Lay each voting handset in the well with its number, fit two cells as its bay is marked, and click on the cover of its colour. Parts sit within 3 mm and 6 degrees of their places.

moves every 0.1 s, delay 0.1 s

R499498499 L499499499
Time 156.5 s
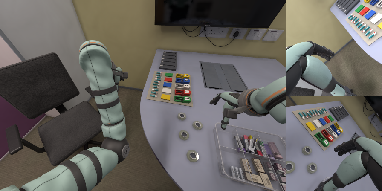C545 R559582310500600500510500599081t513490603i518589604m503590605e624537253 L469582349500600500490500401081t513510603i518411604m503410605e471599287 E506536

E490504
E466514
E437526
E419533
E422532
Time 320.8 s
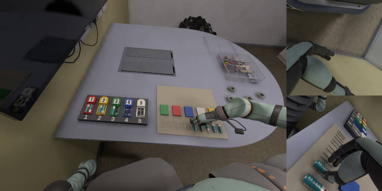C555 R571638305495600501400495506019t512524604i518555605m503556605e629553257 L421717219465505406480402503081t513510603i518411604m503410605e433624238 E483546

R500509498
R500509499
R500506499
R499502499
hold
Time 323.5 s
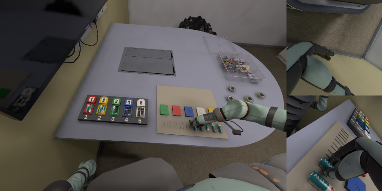C555 R571641305495600500400495506009t513529605i517550605m503551605e629556258 L421717219465505406480402503081t513510603i518411604m503410605e433624238 E483546

R495477499
R489474501
R477481503
R465490506501500500500
R459496508
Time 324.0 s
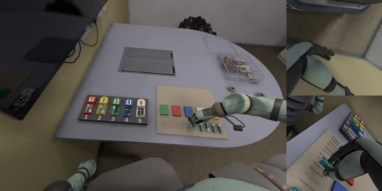C555 R563632307495600500400495506009t513529605i517550605m503551605e628548262 L420717219465505406480402503081t513510603i518411604m503410605e433624238 E483546

R457498508
R455498507502500501500t501518494i500489496
R454498507
R455498508502501500500
R455498508
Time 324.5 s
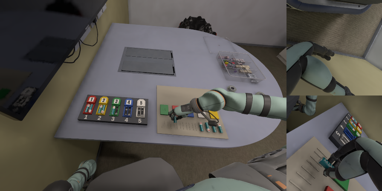C555 R540631311495600503400495506009t512529605i518550605m503551605e624559276 L421717219465505406480402503081t513510603i518411604m503410605e433624238 E483546

R455498508501500500500
R455498508502500500500
R456498507
R456498507
R456498507502500501500
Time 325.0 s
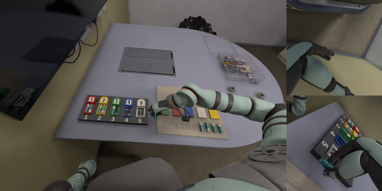C555 R516631316496600505400496507009t512529605i518550605m503551605e611580289 L421717219465505406480402503081t513510603i518411604m503410605e434624238 E483546

R456498507e463520524
R456498507502500500500e461516524
R456498507e459514521
R458499507e460512518
R462502507502500500500e463510514
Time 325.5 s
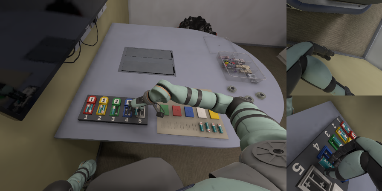C555 R492631321496600507400496507009t512529605i518550605m503551605e590591302 L421717219465505406480402503081t513510603i518411604m503410605e434624238 E483546

R473506504e474509507
R485508502e485508501
R494505501e494505499
Re499502499
hold
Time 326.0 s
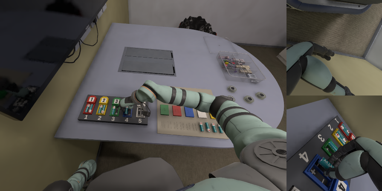C555 R481635323496600508400496507009t512529605i518550605m503551605e577595306 L421717219465505406480402503081t513510603i518411604m503410605e434624238 E483546

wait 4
R501499499
hold
hold
hold
R498499500
R496499501501500501500
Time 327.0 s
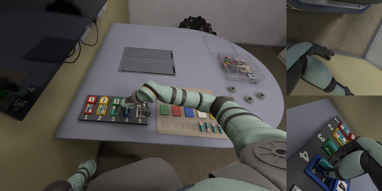C555 R481635323496600508400496507009t512529605i518550605m503551605e578595306 L421717219465505406480402503081t513510603i518411604m503410605e434624238 E483546

R497500500
R499501499
R500502498
R500502497499500500500
R500502498495500500500
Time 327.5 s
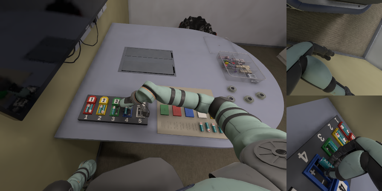C555 R480636323495599509400495507009t512529605i518550605m503551605e577596306 L421717219465505406480402503081t513510603i518411604m503410605e434624238 E483546

R500502500491500501500
R500501501
R500500500498500500500
hold
hold
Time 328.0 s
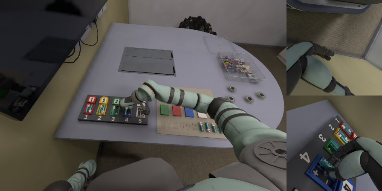C555 R480637323495600500400495507009t512529605i518550605m503551605e576597306 L421717219465505406480402503081t513510603i518411604m503410605e434624238 E483546

Rt501509497i499494498m500497499
Rt501500500i500499500m500499500
R501499499t500499500i500501500m500501500
Rt500499500i500502500m500502500
Rt500499500i500502500m500503500
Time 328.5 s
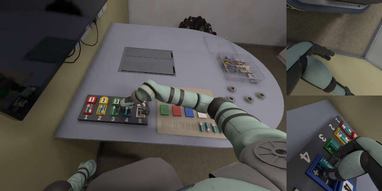C555 R480637323495600500400495507012t512527606i518552606m503552605e576597306 L421717219465505406480402503081t513510603i518411604m503410605e434624238 E483546

Rt500498500i500503500m500503500
Rt500494499i500504500m500505500
Rt500496499i500502500m500502500
Rt500498499m501500500
hold
